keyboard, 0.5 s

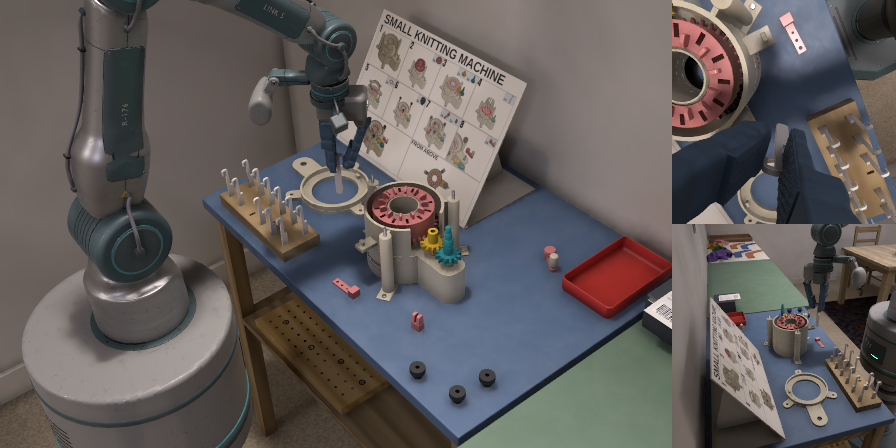R -73 941 1321, -1 100 3, -99 -1 11, 11. Base. Camera 1160, -5 63 77, 100 8 0

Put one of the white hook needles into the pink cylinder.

> d74 r13 s48 k1 q54 x11
